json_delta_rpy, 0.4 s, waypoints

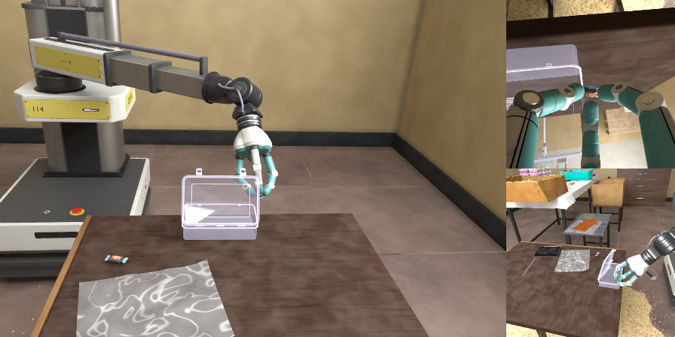R 668 606 74, 66 10 -74, 37 82 43, 14, tips 0 -17 146, 13 10 146, -11 6 145. Camera 1548 472 529, -90 12 -41, 11 99 5

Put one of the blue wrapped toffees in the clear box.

{"arm": {"position": {"x": -16.6, "y": -66.4, "z": -4.8}, "rotation": {"roll": 2.9, "pitch": 2.3, "yaw": 2.4}, "grip": 0.08, "thumb": {"thumb_x": 0.0, "thumb_y": 2.2, "thumb_z": -1.1}, "index": {"index_x": -1.3, "index_y": -2.9, "index_z": -0.5}, "middle": {"middle_x": 0.1, "middle_y": 0.0, "middle_z": 0.0}}}
